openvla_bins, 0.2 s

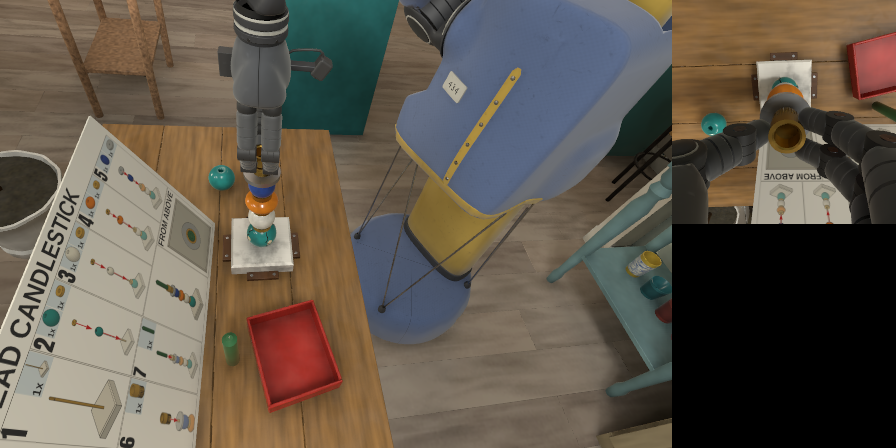R -111 -109 572, -15 60 79, 5 80 -60, 21, tips 0 -22 176, 15 22 178, -15 21 177. Camera 663, 16 -60 -79

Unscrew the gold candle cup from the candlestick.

128 128 128 140 83 67 11 128 128 128 128 128 128 128 128 128
